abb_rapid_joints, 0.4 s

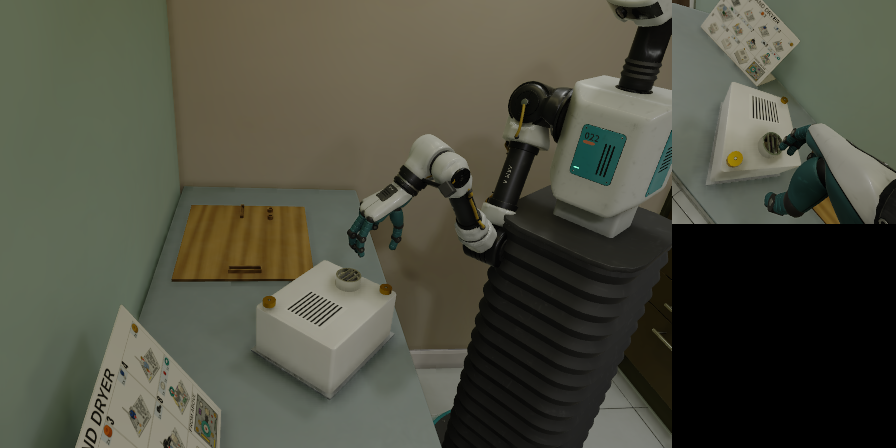R joints 16 -5 129 -18 -107 8, 419 -253 196, 0 -2 -100, 94 -34 1, 63, tips 15 8 124, 24 86 126, 6 86 125, -10 41 66, -22 39 59. Torso joints 433. Base. Camera 1142 363 761, -61 -63 -48, -74 66 8
MoveAbsJ [15.7,-5.2,128.9,-18.3,-107.4,7.9], vmax, fine, tool0;
g_MoveTo 63.1;
Set_thumb [15.1,7.6,124.2];
Set_index [24.1,85.5,125.8];
Set_middle [6.1,86.0,125.3];
Set_ring [-9.8,40.5,65.6];
Set_little [-21.7,38.8,59.3];
Set_torso [433.4];
Set_base [0.0,0.0,0.0];

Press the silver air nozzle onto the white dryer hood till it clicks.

Stop;
